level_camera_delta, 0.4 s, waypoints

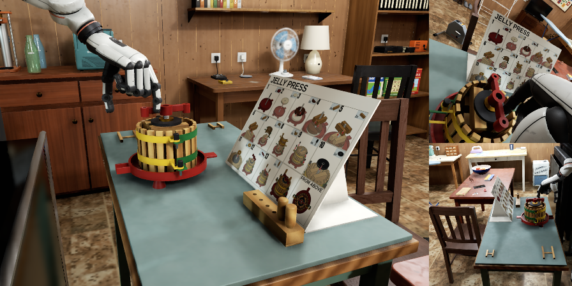R -218 201 931, 2 100 2, 99 -2 -13, 72, tips 21 3 177, 21 132 178, 9 62 105, -14 57 94, -30 55 84. Base. Camera 414, 0 31 95, 100 0 0

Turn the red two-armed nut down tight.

R490500550500506500498t500500500i500495501m500500500r500500500l500501500 B500500500
